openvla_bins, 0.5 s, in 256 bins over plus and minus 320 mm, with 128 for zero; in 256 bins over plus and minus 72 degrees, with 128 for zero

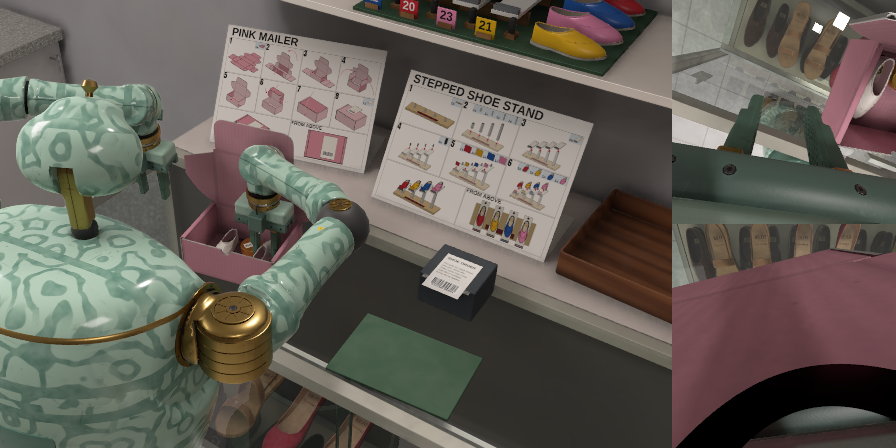R -146 54 1705, -2 81 59, 93 23 -28, 31. L -376 -71 1695, 2 75 66, 93 23 -29, 40. Base. Camera 1105, 2 -80 -60

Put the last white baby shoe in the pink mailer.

128 133 131 128 128 128 104 128 128 128 128 128 128 93 128 128 128
